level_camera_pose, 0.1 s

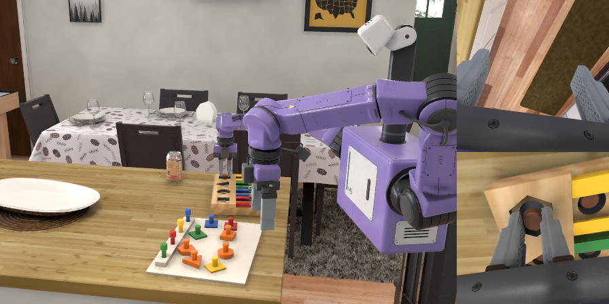R -2 694 1985, 0 100 0, 100 0 -2, 22. L 82 453 1030, 0 100 0, 13 0 -99, 94. Base. Camera 757, 1 29 96, 100 -2 0
R499673746500600500600500498022 L520613507500600500513500401094 B500500500

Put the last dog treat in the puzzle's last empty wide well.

R499678746500600500600500498018
